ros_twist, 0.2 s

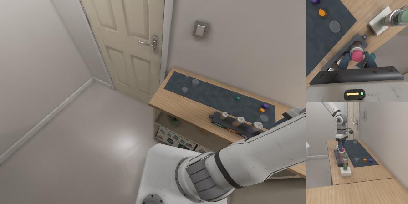R 353 -397 1002, 0 0 -100, -81 -59 0, 48. Base. Camera -6 165 1569, 55 13 -83, 22 -98 0

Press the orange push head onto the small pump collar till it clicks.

twist: {linear: {x: 0.047, y: -0.010, z: 0.089}, angular: {x: 0.00, y: 0.01, z: 0.13}}
gripper: {position: 0.038}
cmd_vel: {linear: {x: 0.000, y: 0.000}, angular: {z: 0.00}}
